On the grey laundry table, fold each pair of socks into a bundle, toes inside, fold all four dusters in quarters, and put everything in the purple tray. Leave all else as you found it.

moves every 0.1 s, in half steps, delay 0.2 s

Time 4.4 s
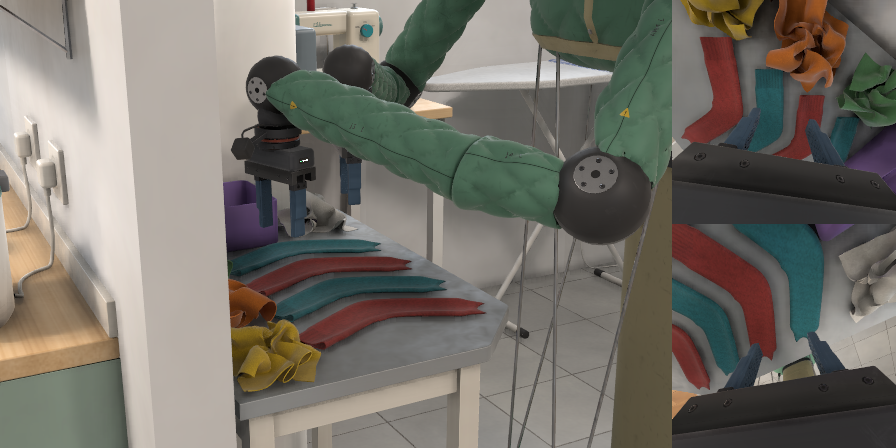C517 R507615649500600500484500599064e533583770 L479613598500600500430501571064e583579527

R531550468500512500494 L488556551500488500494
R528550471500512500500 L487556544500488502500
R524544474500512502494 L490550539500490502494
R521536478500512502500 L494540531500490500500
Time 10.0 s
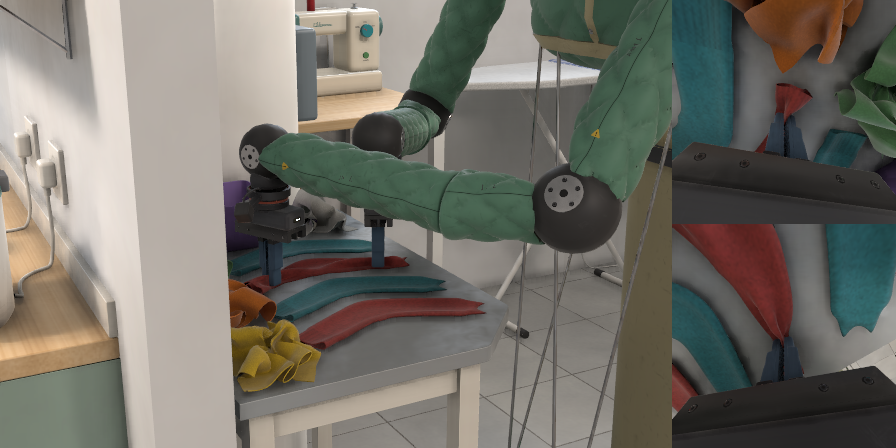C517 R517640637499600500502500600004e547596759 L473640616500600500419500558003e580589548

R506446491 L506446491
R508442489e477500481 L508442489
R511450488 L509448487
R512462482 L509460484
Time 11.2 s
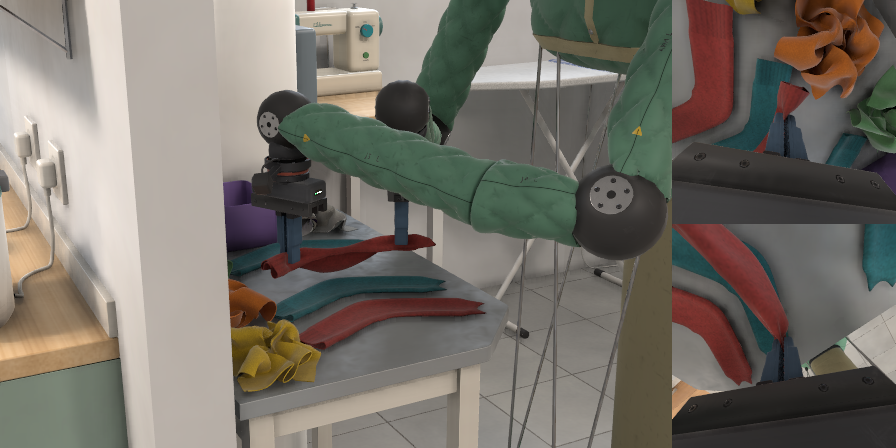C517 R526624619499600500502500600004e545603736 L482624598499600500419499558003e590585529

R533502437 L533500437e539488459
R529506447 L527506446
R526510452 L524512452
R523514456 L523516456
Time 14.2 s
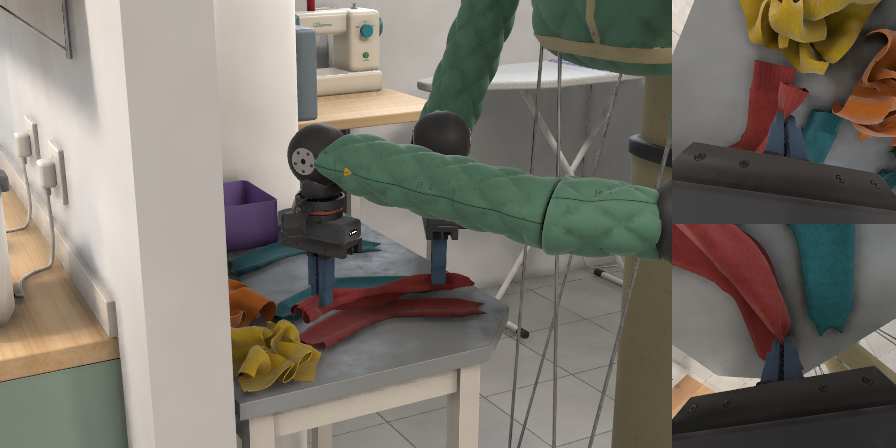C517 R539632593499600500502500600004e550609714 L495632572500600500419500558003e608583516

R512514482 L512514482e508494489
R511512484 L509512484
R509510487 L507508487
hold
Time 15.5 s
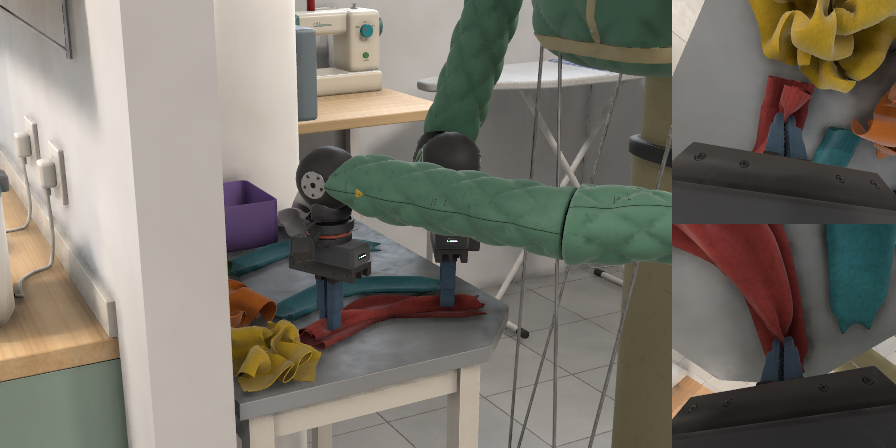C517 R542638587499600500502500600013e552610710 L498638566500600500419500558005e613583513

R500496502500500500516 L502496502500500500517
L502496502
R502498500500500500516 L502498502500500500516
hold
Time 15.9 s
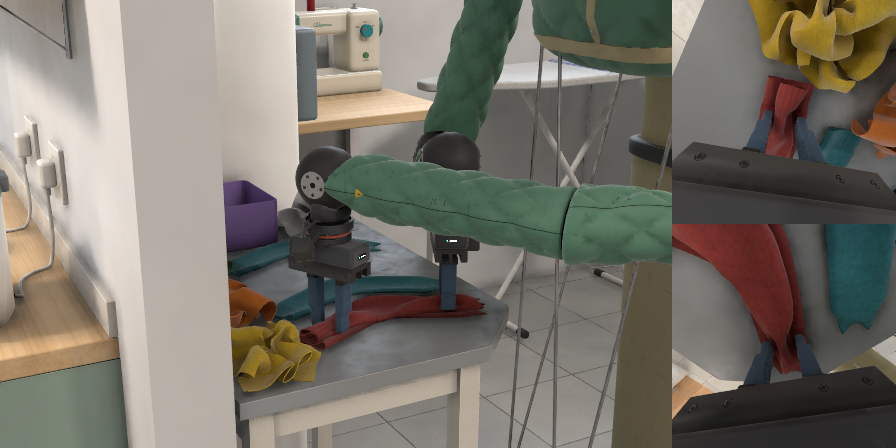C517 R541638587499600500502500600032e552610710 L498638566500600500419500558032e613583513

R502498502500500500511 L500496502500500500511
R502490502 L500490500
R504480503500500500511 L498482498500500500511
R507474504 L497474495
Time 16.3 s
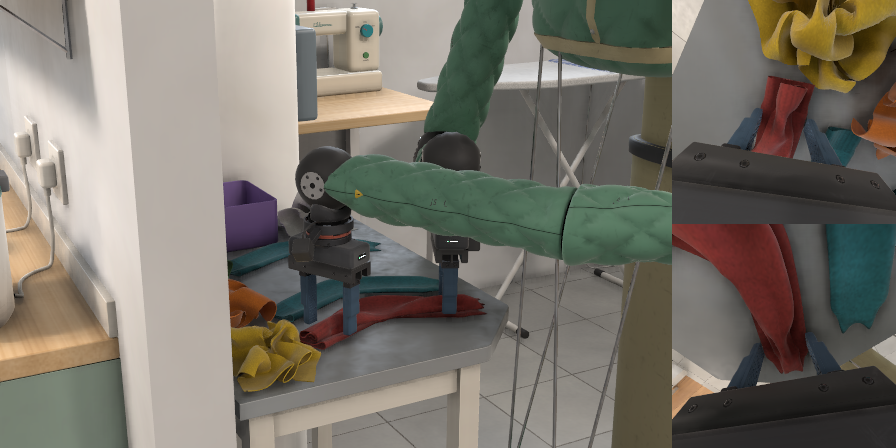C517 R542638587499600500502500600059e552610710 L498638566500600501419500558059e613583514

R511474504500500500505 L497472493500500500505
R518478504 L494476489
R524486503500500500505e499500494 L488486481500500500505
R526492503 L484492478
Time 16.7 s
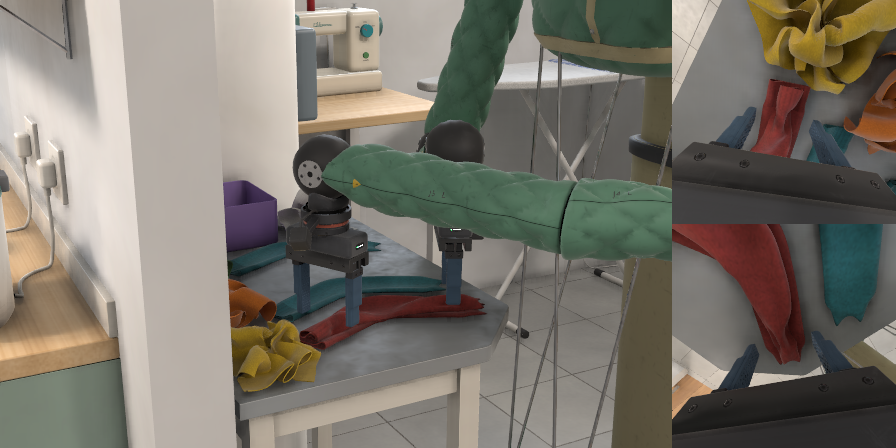C517 R543633587499600500502500600075e553610709 L497633565500600501419499558075e612581512

R524494503 L486494479
R520494502 L491494486
hold
L500496502
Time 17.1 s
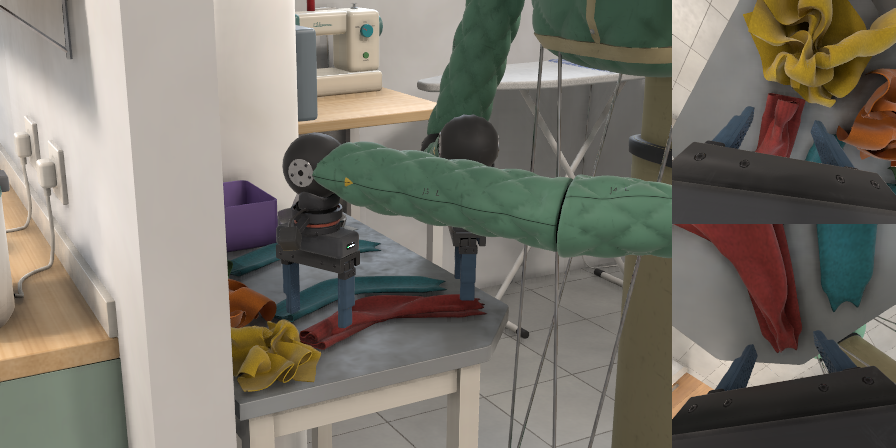C517 R548632587499600500502500600080e554610709 L494632560500600501419499558080e610580511

L500496502
hold
hold
R502500502499500514493 L506492493498500500497
R502502502500500529486 L511488484
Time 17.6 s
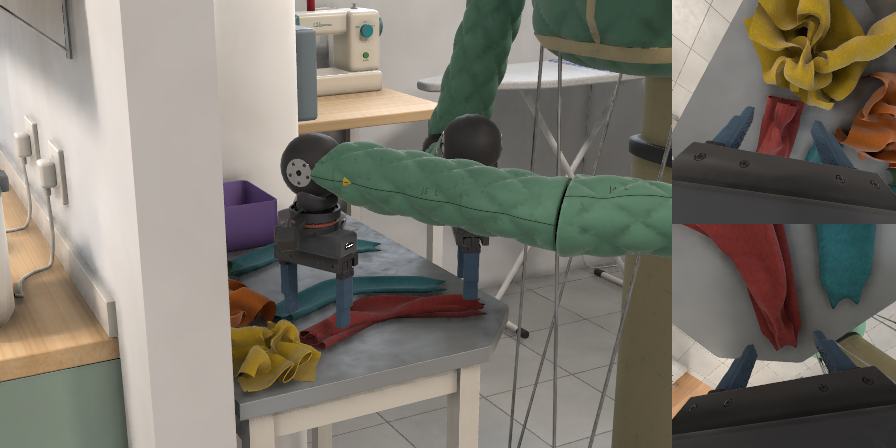C517 R549632587500600500502500600080e555610709 L494632559500600501419499558080e610580511

R502502500501500537500 L517484477
R502502500499500536488 L520482473
R504504501499500535500 L520478469
R504504501501500535493e478494489 L520478469500500500496e517482475
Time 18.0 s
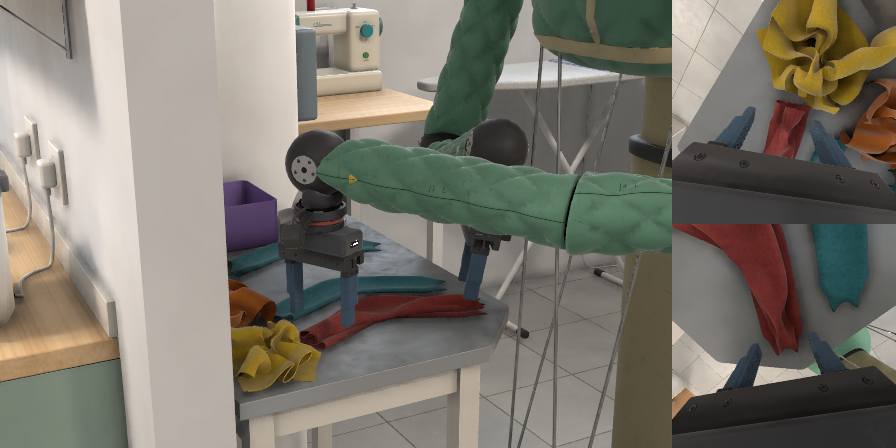C517 R549633587479598500502500600059e553610709 L496630555500600500419500558077e612578509

R502504500501500535500 L521478468
R500506502499500535500 L521478468
R500514502500500529500 L520480471
R496518501500500522496 L518482473500500500497
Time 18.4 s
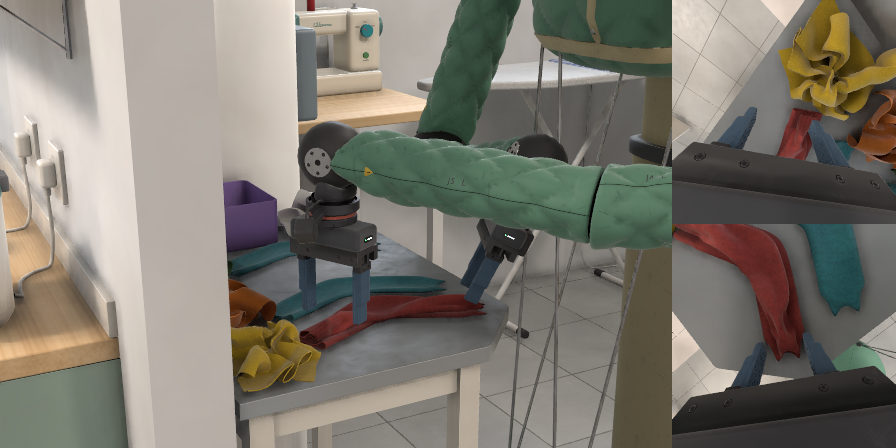C517 R549634587457590501502500600052e549609708 L500626549500600500419500558073e617575503

R493518503500500518500 L514486480
R493514503501500516500 L511488486
R497508504500498510500 L507492493
R500502502
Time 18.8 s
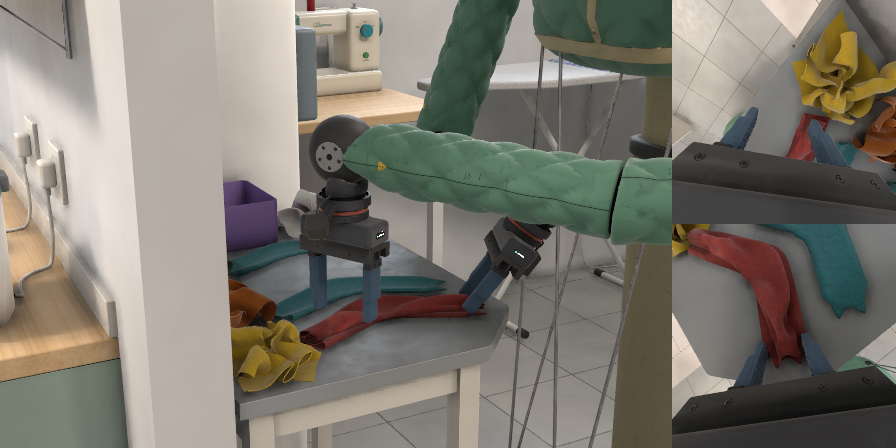C517 R548638587441580501502500600048e548608707 L504623542499600500419499558070e622572499

R502500502500500500500
R502500502500500500490
hold
hold
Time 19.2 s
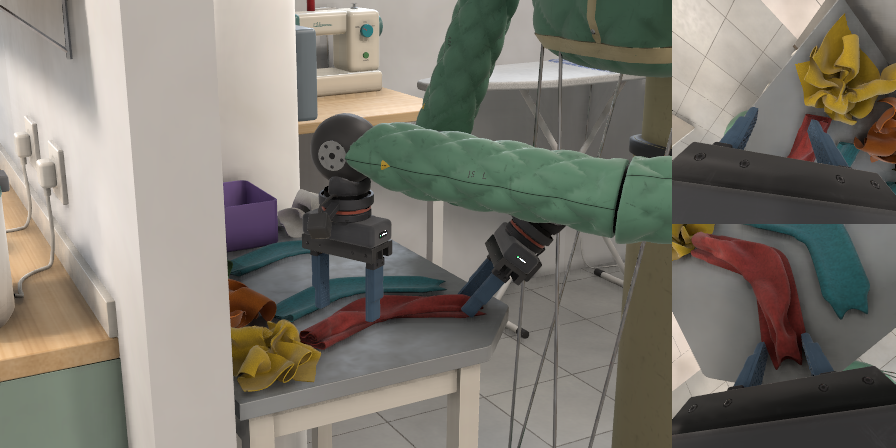C517 R548639587438578501501500600048e547608707 L504622541500600500419500558070e623572499

hold
R501498504500500500490
hold
hold
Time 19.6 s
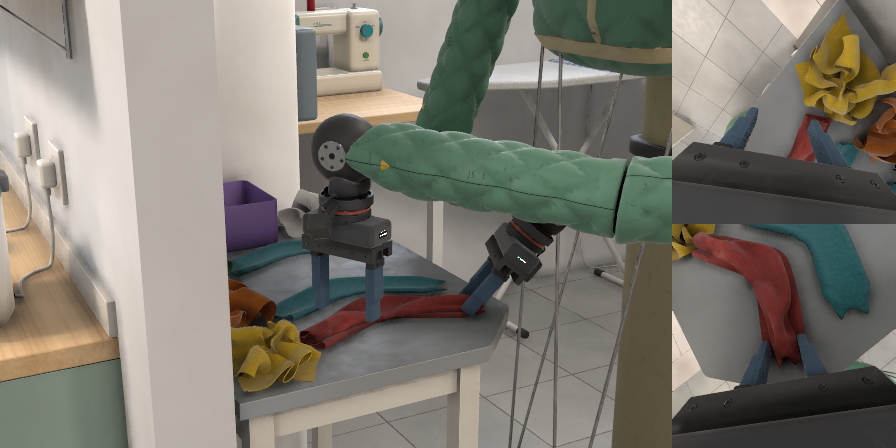C517 R548639587438578500501501600029e547608707 L504622541500600500419500558070e623572499

hold
R502500502500500498490
Re493498493
hold
hold
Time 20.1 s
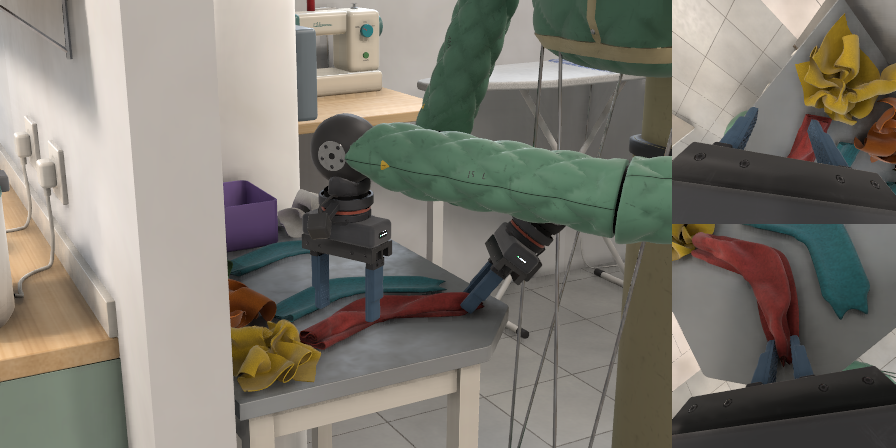C517 R548639587438578500501500600019e547608707 L504622541500600500419500558070e623572499

hold
R502498502500500500491
hold
hold
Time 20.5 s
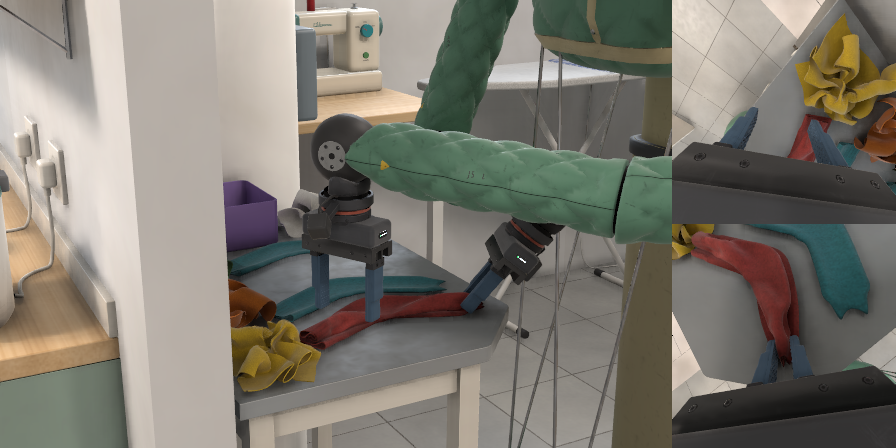C517 R548639587438579500501500600018e546608707 L504622541500600500419500558070e623572499

hold
R500500502500500500495
hold
hold
hold
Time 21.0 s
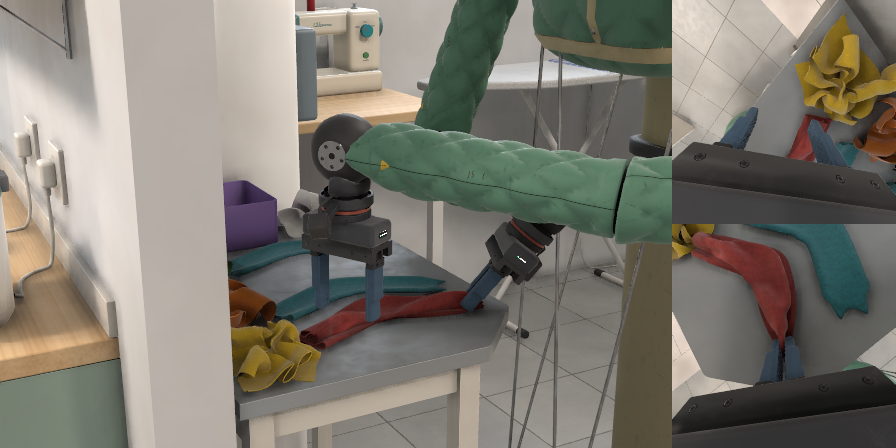C517 R548639587438578500501500600006e546608707 L504622541500600500419500558070e623572499

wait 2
R500490502500500488500
R498480502499500475500
R493474503498500469500
R491472504500500469500
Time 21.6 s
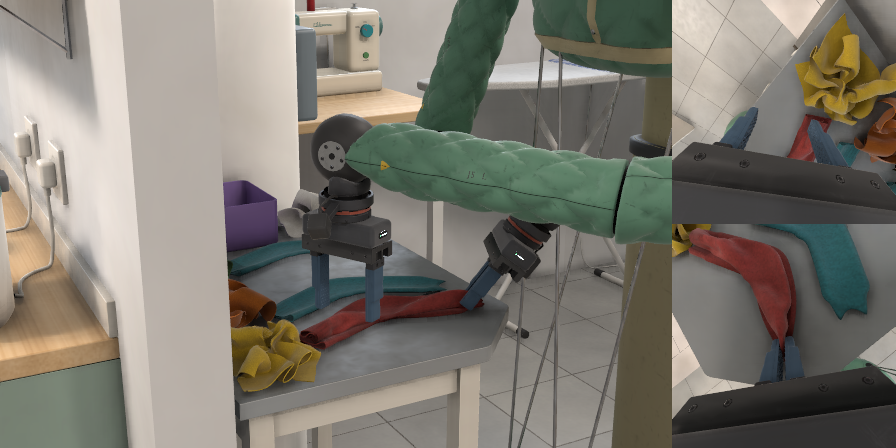C517 R548638587443582501501500600006e547608707 L504622541500600500419500558070e623572499

R487474502500500469500e496498497
R485476501500500469500e495498495
R482478500500500471500e497500495
R481478502500500471500e499500494
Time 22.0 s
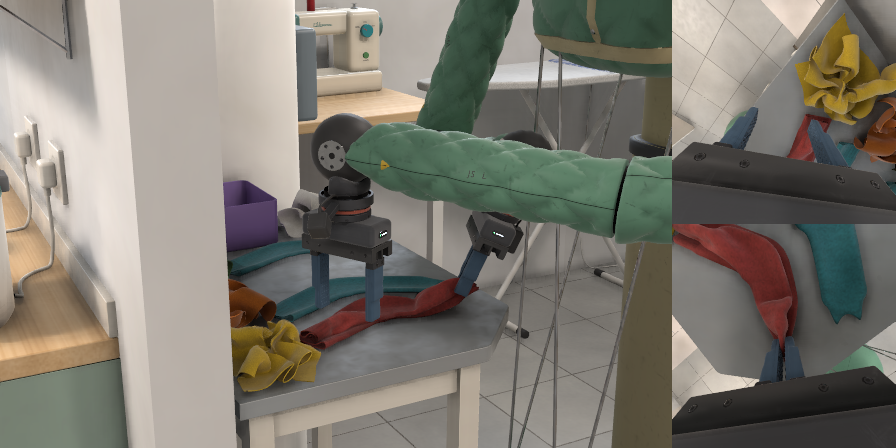C517 R546633587460592500501500600006e548608708 L504622541500600500419500558070e623572499

R477480501498500469500e497500493
R477482501498500469500e498500491
R475484501500500471500
R473486501500500471500
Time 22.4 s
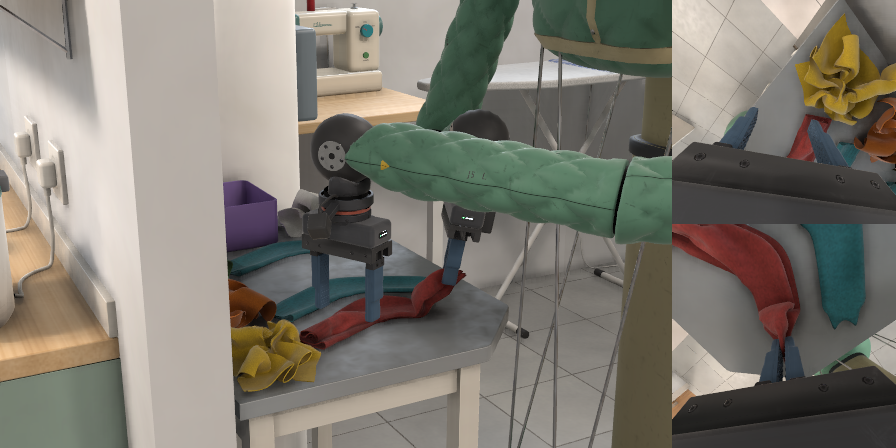C517 R541629587485599500501500600006e548608708 L504622541500600500419500558070e623572499

R471490500500500471500
R471492502500500469500e473490491
R471494502500500469500e450480496
R471496502499500473500e445478499
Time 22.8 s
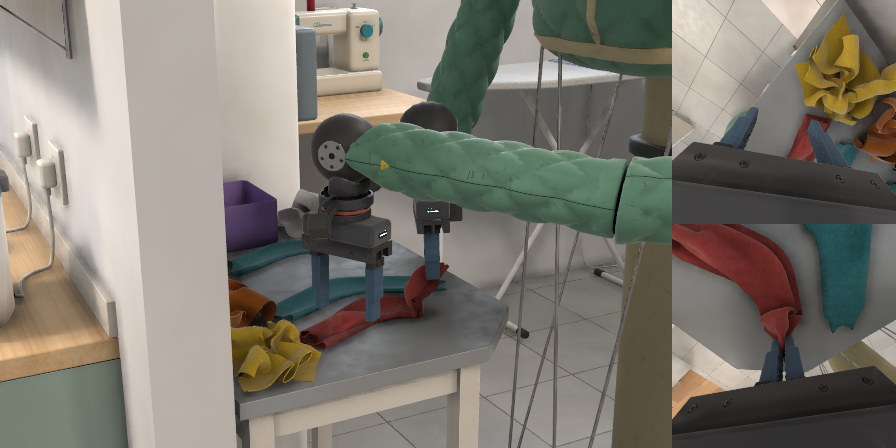C517 R535627586507600500501500600006e548609706 L504622541500600500419500558070e623572499

R481496502499500484500e466488497
R495498503499500494500e487496495
Re495498495
hold
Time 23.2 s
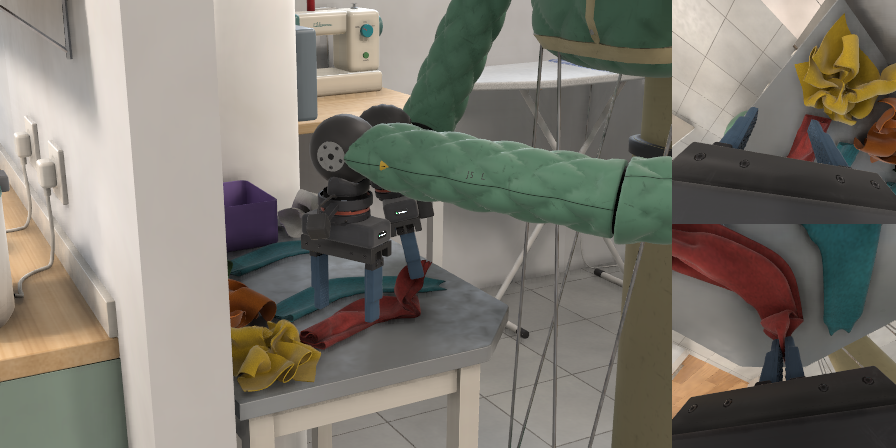C517 R530626586523597500501500600006e539605707 L504623542500600500419500558070e623572499

hold
R487500502498500487500e475490495
R475502501499500475500e454480497
R471504502500500469500e447474497
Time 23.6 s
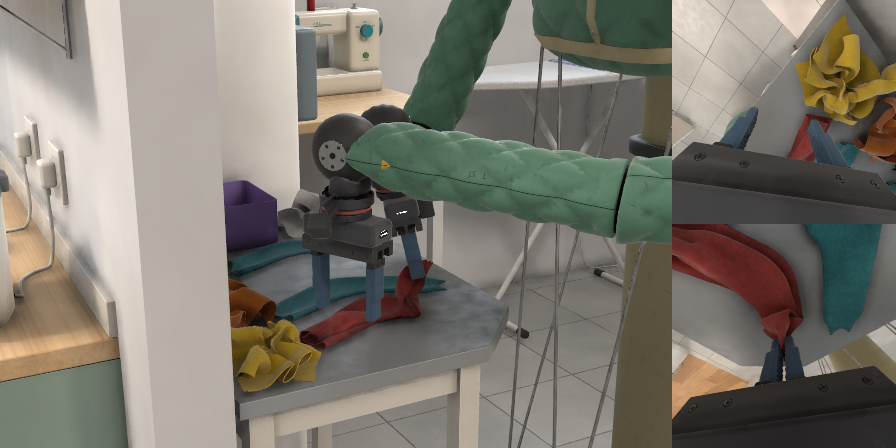C517 R531626586524597500501500600006e539605707 L504622541500600500419499558070e623572498

R475504501498500469500e449474498
R477506501498500469500e449474498 L502496502
R479508502500500469500e452474496
R482510500500500469500e456474493
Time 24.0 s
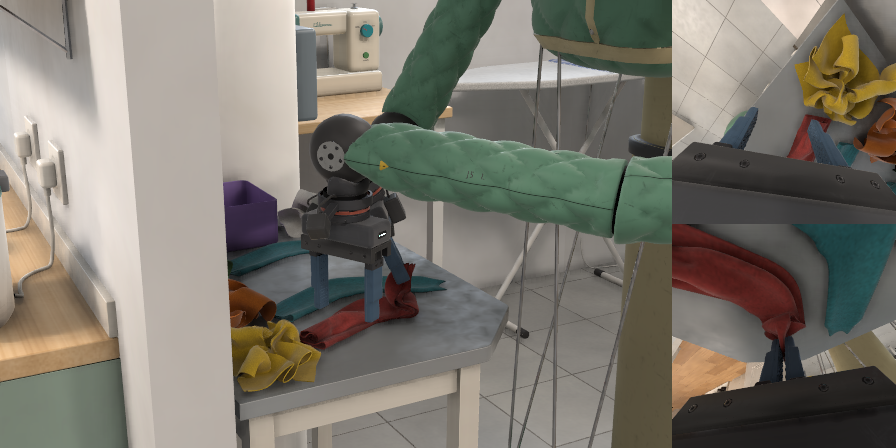C517 R525628586544590499501500600006e530600708 L504623541500600500419500558070e623572499

R485512503498500471500e460476494
R485514503498500471500e460476494
R489516502500500471500e466478489
R494516501500500469500e468480485
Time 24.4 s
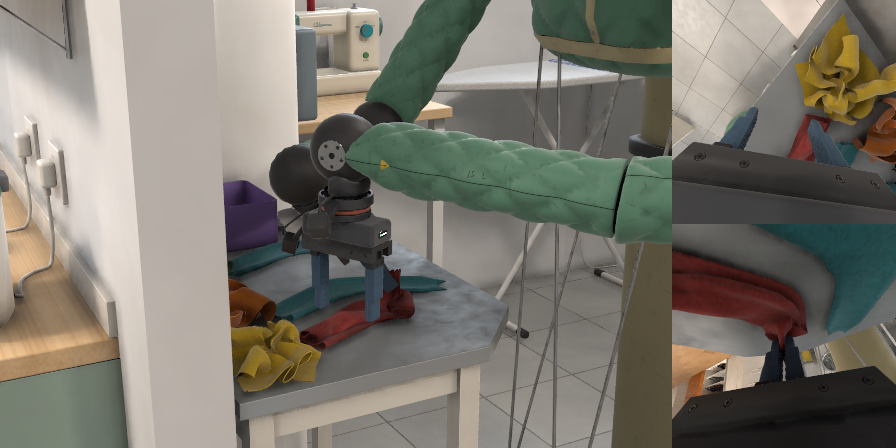C517 R521631586563577499501500600006e521595708 L504622541500600500419500558070e623572498

R498514502500500471500e472482486
R497508504499502484500e482488488
Re494494491
R502498502500500500500
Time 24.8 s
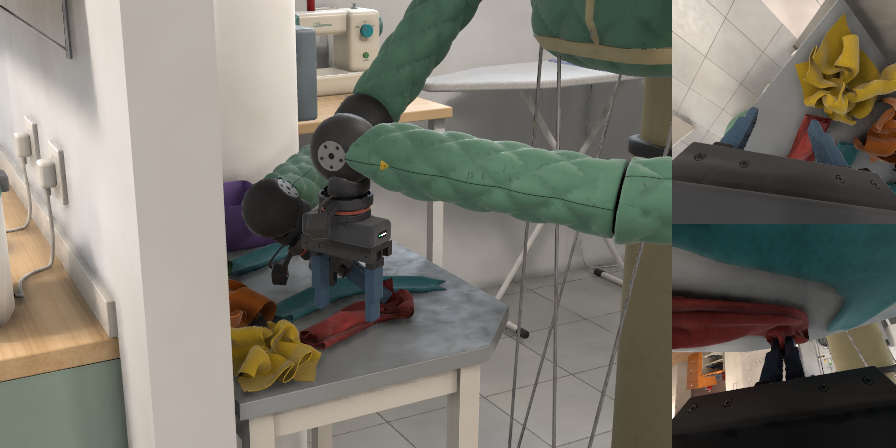C517 R519635586578562499501500600006e514591707 L504622541500600500419500558070e623572498

hold
R502498502
hold
R493500503
R487500502
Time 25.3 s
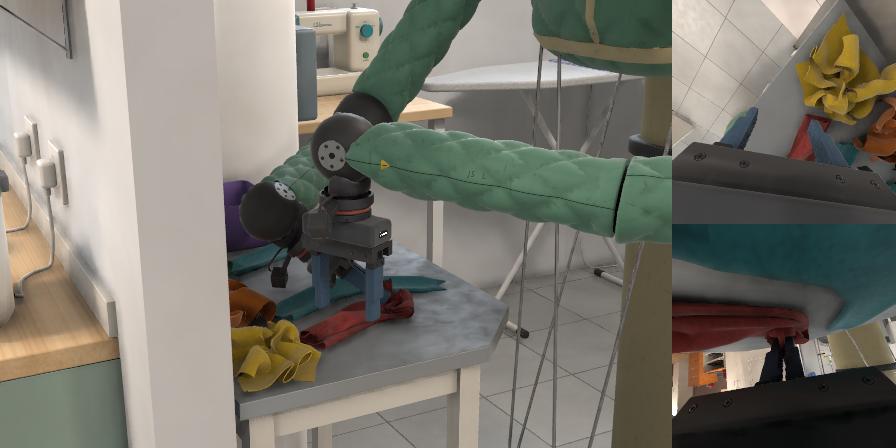C517 R519635586579562499502500600006e514591707 L504622541500600500419500558070e623572498

R484500501
R484500501500500500510
R489500502500500500506
R496498501500500502518
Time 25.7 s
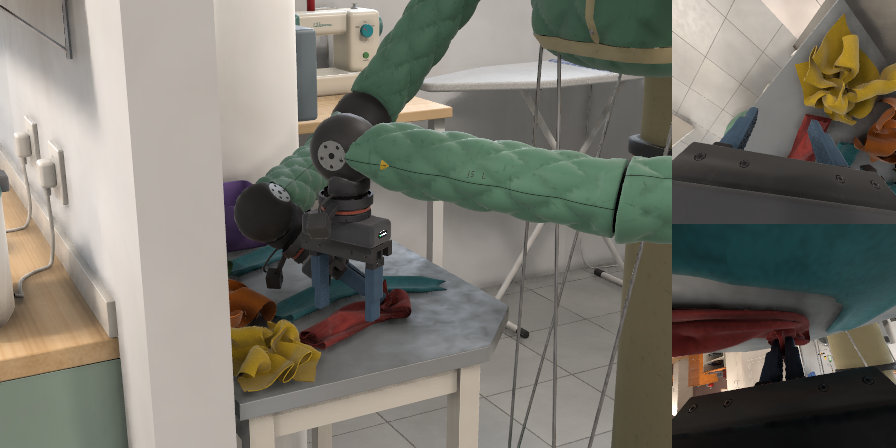C517 R517635586579562499502500600006e513590706 L504622541500600500419500558070e623572498

R496498501
R493496503500500500513
R485494501
R476492499
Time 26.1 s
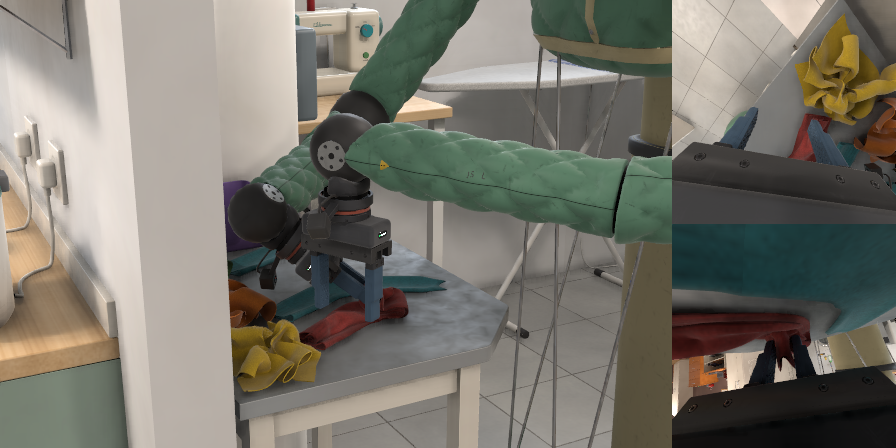C517 R515635585578562499502500600024e512590706 L504622541500600500419500558070e623572498

R467486501
R466480507497498504509
R470474518499494516500
R473468531498492530507 L501496504500500500496
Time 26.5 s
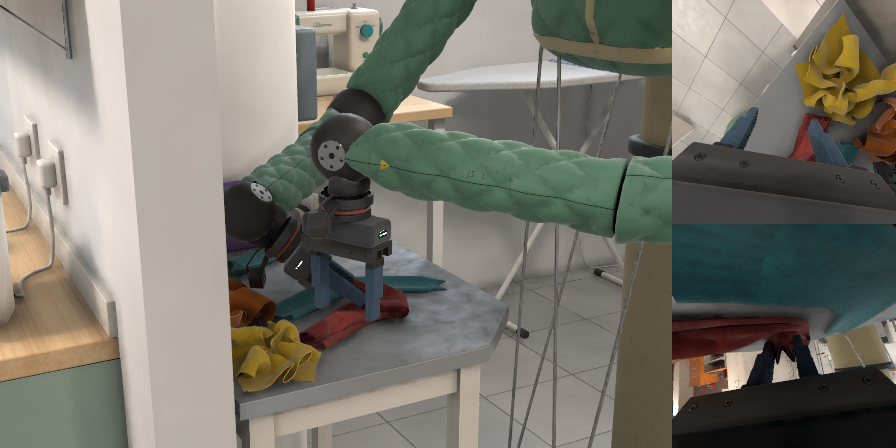C517 R510634585579562499502500600027e510588704 L504622541500600500419500558070e623572498

R473460543499490536500 L498500510502500498500
R471454551499490536508 L492502519505500495493
R468456557499490536500 L484508527507500495500
R470464559499490536507 L478510536507500495497
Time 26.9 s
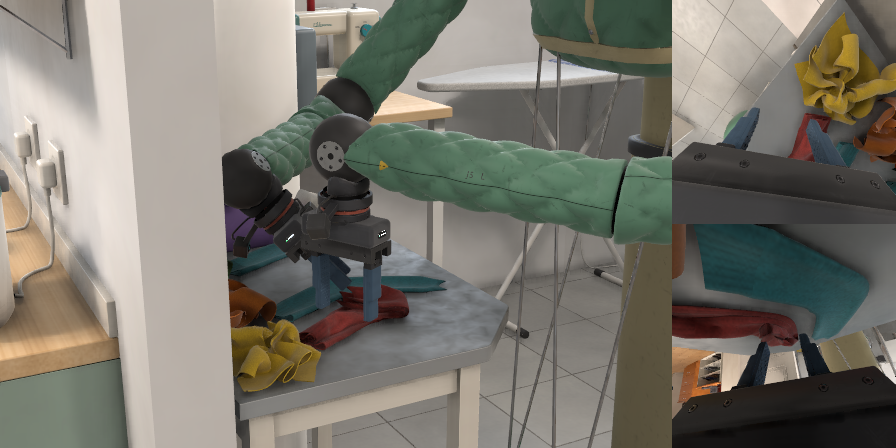C517 R503628591566575502496501600043e504583711 L504623542500600501419499558066e623572499

R477472565497490536500 L480514539507500495500
R486478571495492534508 L480514537507500495495
R494482580496494532500 L481514533507500493500
R503484586496494532507 L481514531507500493495
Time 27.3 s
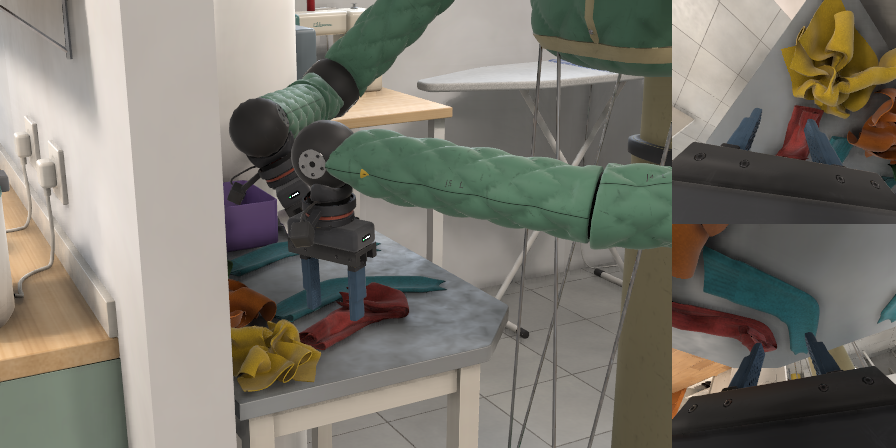C517 R497620603543590504489500599058e498576725 L500625549504600507419499558060e617575503

R507486585496494532500 L483514525507500495500
R508486581496494532508e503466584 L483516525507500495496
R502498500500500500500 L502498500500500500500
hold
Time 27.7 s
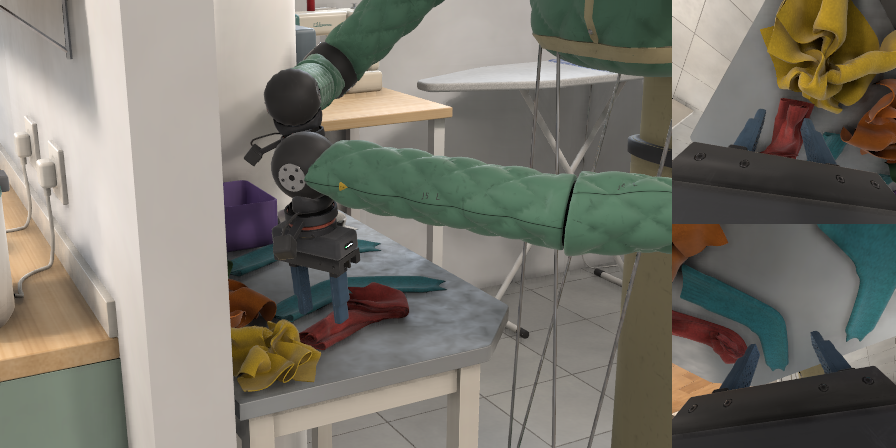C517 R497617620520598502484501599073e499570744 L496629555509599512419500558050e611578509

R502498500
hold
hold
hold
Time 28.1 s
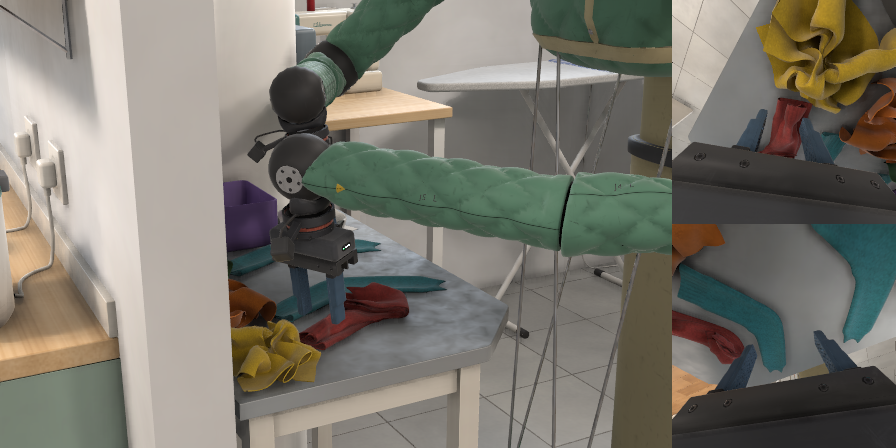C517 R497617620520598502484501599081e499570744 L495629555509599512419500559046e611578509

Re510516490
Re534538484
Re549554479
Re554558476
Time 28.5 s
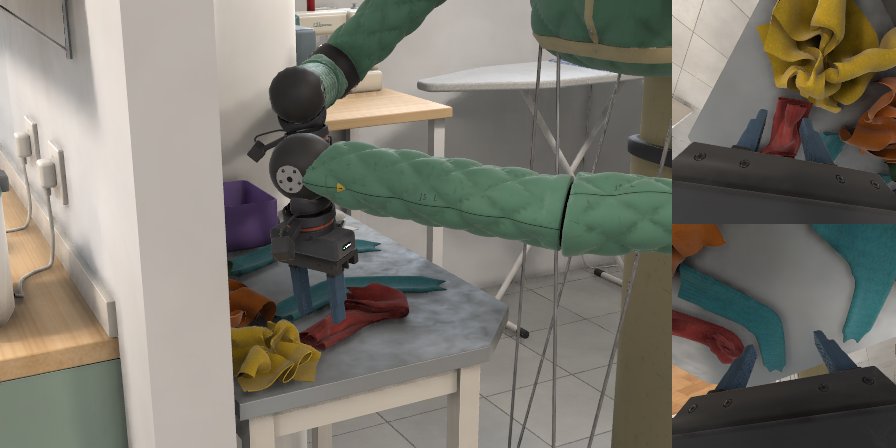C517 R497617620520598502484501599081e499571744 L496629555509599512419500559046e611578509

Re557556473
Re555552470
Re558552467
Re556550464
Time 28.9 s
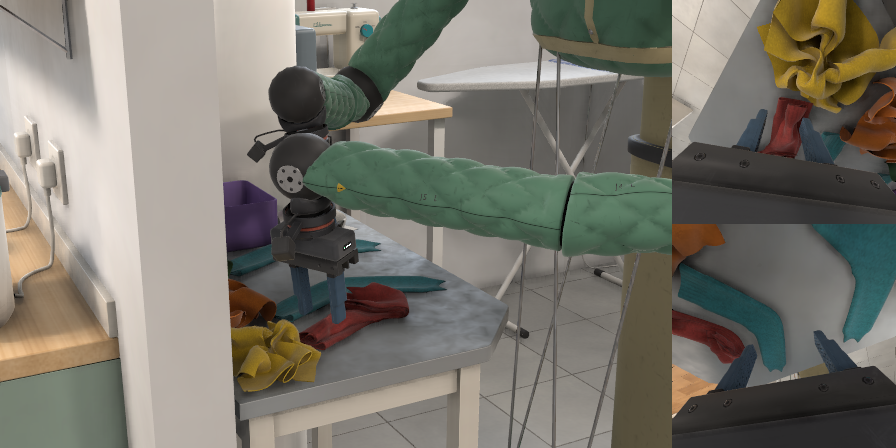C517 R497617620520598502484501599081e511583741 L496629555509599512419500558046e611578509

Re559548461
Re555544460
Re537528469
hold
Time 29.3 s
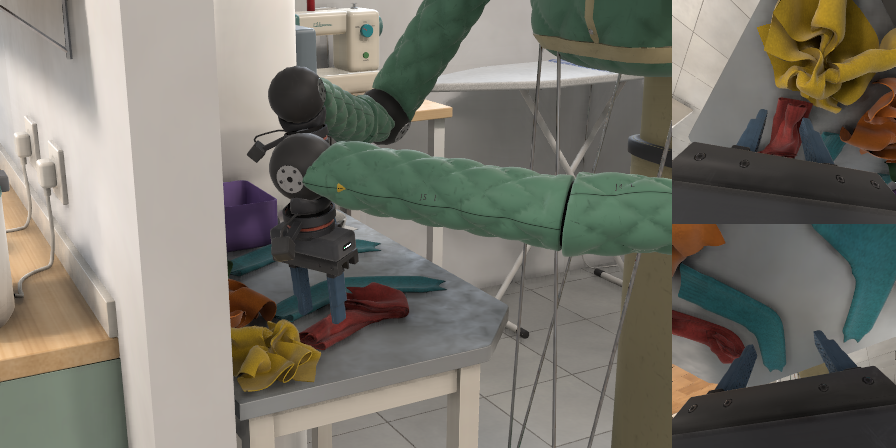C517 R497617620520598502484501599081e524594735 L496629555509599512419500558046e611578509

hold
hold
hold
L496504507502500498500
L491510514505500497500
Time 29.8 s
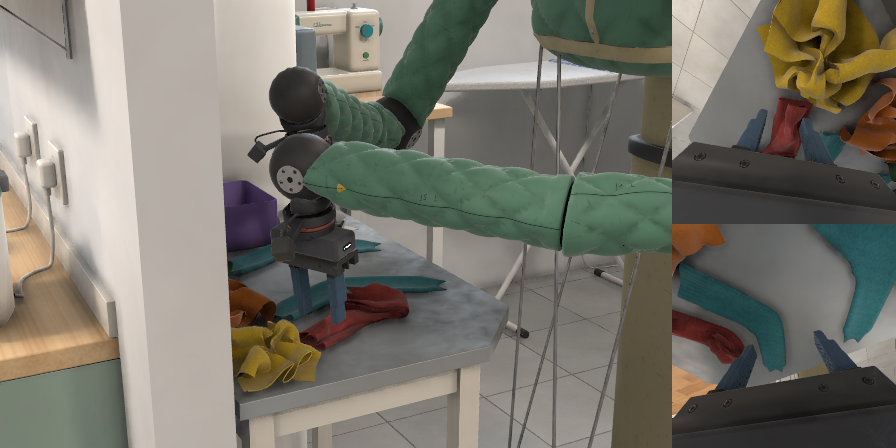C517 R497617620520598502484501599081e530597732 L496629555509599512419500558046e611578509

L488516518507500495500
L491520514505500495500
L496526509
L498530508500500500497
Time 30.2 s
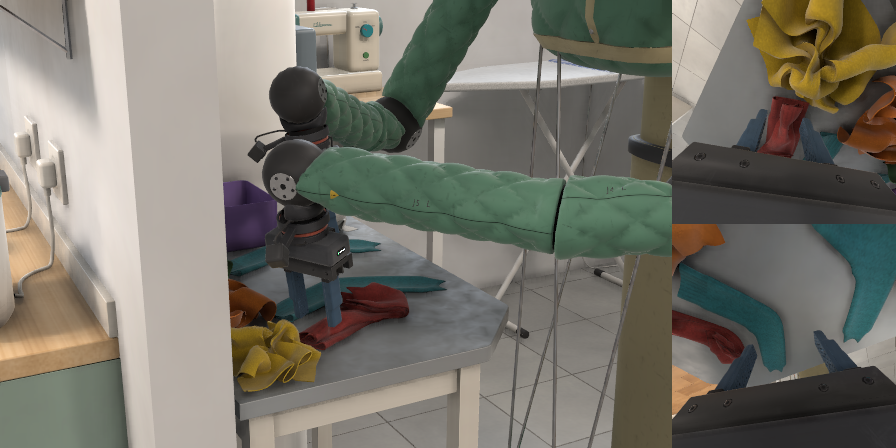C517 R497617620520598502484501599081e530597732 L494632557511598516419500558046e609579511

L503526507
L504520503
L504510501
hold
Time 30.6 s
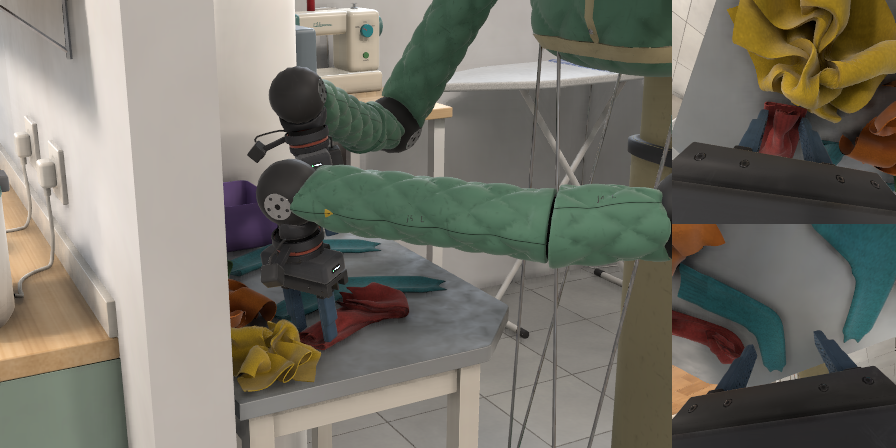C517 R497617620520598502484501599081e530597732 L493638559512598516419500558043e608581514

hold
L502498502500500500490
L502498502500500500490
hold
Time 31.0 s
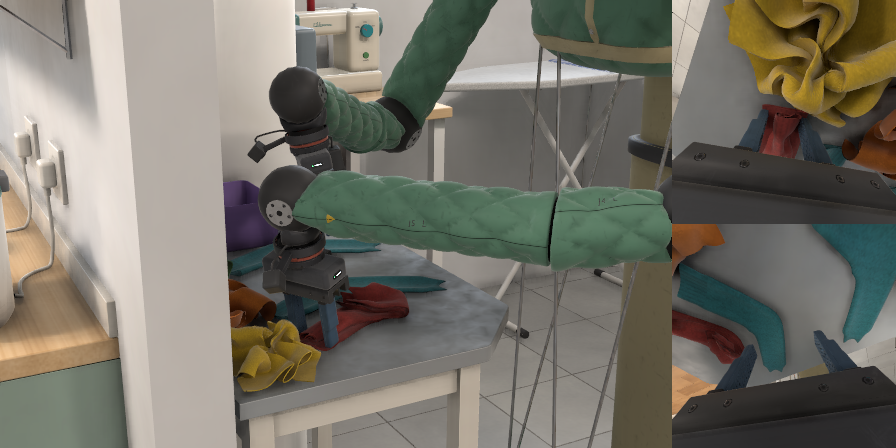C517 R497617620520598502484501599081e530597732 L493640559512598516419500558043e608581514

L502498500
L502498500500500500490
L502498500500500500490
L502498500500500500490
hold
L502498500500500500503
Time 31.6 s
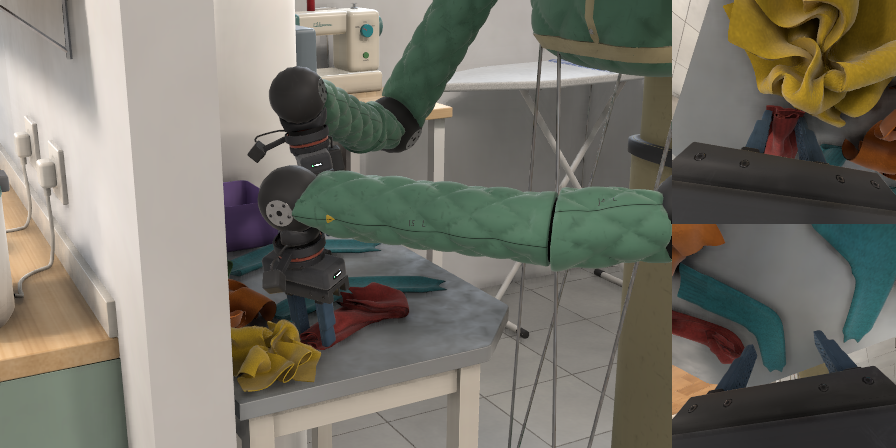C517 R497617620520598502484501599081e530597732 L493640559512598516419500558032e608581514

hold
L500498502500500500490
L500498502500500500490
hold
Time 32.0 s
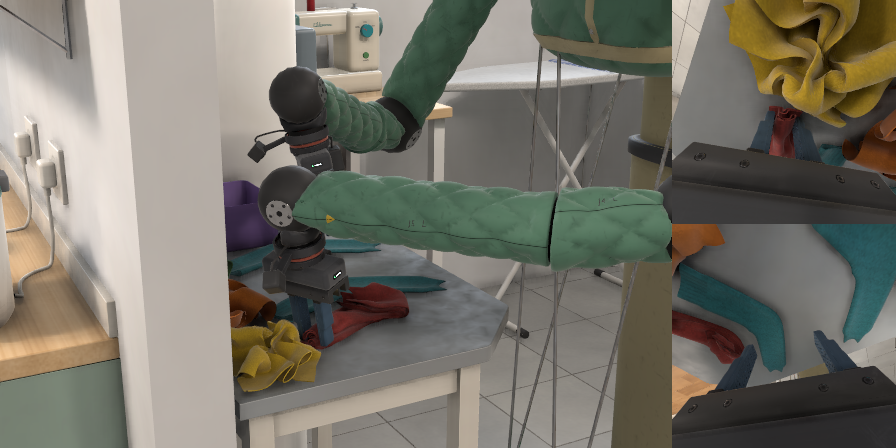C517 R497617620520598502484501599081e530597732 L493640559512598517419500558026e608581514

hold
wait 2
L502498500500500500492
hold
hold
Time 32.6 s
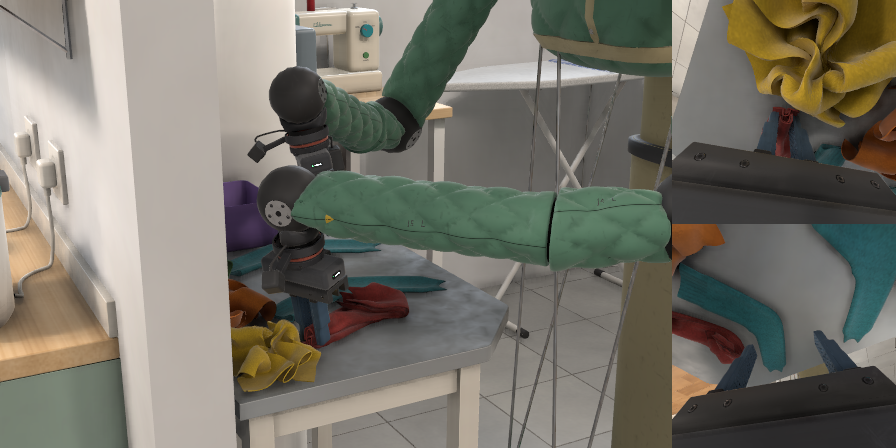C517 R497617620520598502484501599081e530597732 L493640559512598517419500558016e608581514

hold
L502498502500500500495
hold
hold
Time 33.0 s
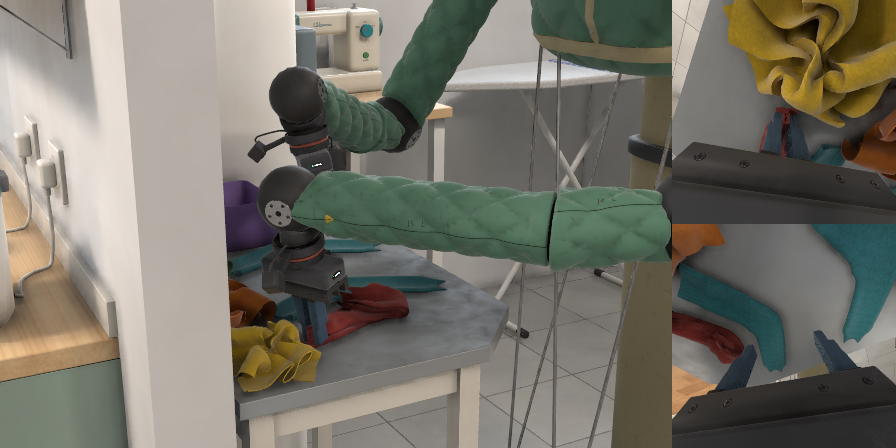C517 R497617620520598502484501599081e530597732 L493640559512598517419500558005e608581514

L502498500
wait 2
L504482503493502507500
L507466506485506513500
L510458510480506516500
L513458515481506514500
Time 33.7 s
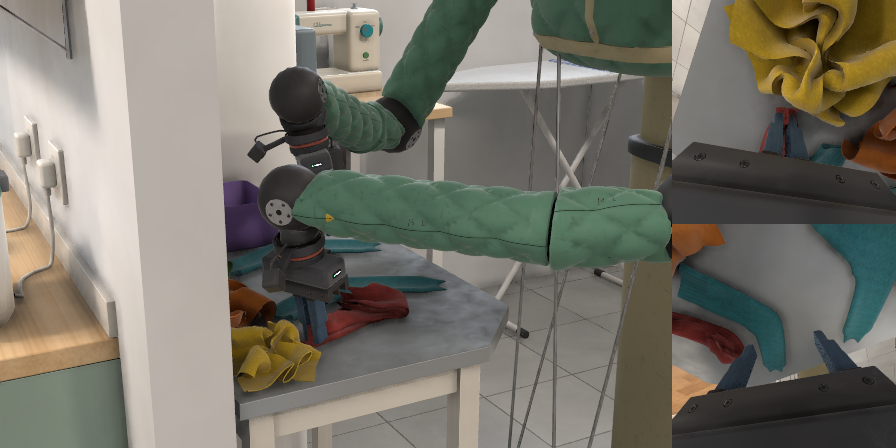C517 R497617620520598502484501599081e530597732 L493639559512598516419500559005e608581514

L519460518481508514500
L522464521481508514500
L523468525483506515500
L529470530482506517500e508494489
